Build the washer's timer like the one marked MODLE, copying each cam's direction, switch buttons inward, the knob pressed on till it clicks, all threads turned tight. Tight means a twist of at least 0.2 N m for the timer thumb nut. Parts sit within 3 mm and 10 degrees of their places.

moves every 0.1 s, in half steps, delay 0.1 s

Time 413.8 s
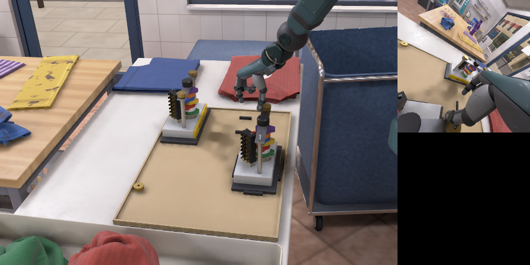C531 R528661551500600499424501565030t525515624i515578625m506543574e595541499

R527500508501504502500t493502500
R529500496503504501500t499496501
R528500488500502500500t501495501
R522500480t503495501
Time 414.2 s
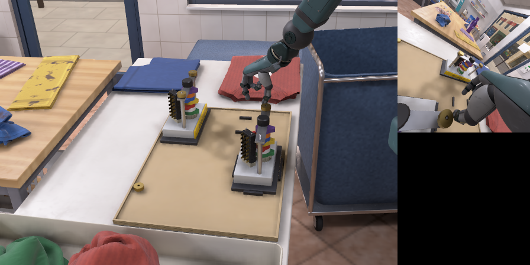C531 R533661554500600500427500568024t512521624i515578625m506543574e597540500

R512500473500498500500t503495500
R501500467500494500500t504494500
R488500471500492500500t506495500
R478500479500492500500
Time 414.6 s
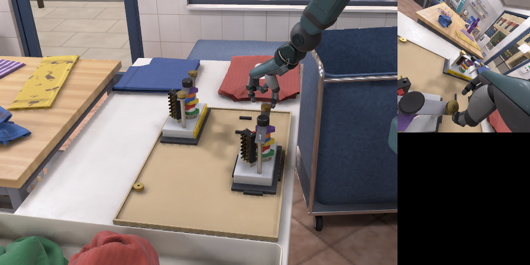C531 R536661549500600500426500567029t511516624i515578625m506543574e599538497

R470500491t506500501
R467500503500496500500t505503501
R469500515500498500500t504505500
R475500524500502500500t501509500
